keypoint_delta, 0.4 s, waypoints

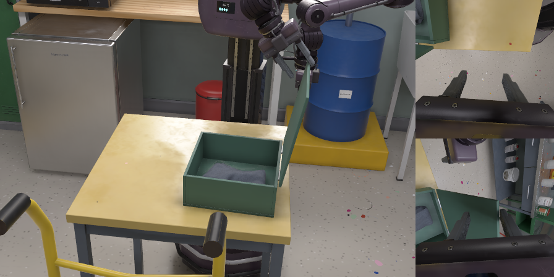R 264 513 1291, 62 77 -12, 76 -63 -13, 55. L 307 690 1437, 0 100 0, 18 0 98, 66. Base. Camera 862, 1 50 87, 100 -3 0

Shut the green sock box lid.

R407512517533477495498495501 L499500500501500500501500500 B500500500
